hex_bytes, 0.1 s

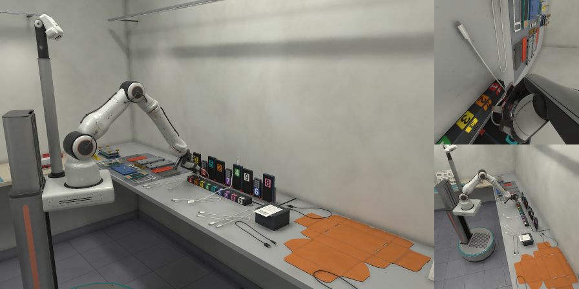R -121 675 2077, 73 60 33, -56 24 79, 0, tips 24 56 155, 26 74 157, 10 64 90, -14 61 79, -31 60 72. Base. Camera 1538, 0 24 97, 100 1 0

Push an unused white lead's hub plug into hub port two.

800800800800800800FFF800800800800800800800800800800800800800800800800800800
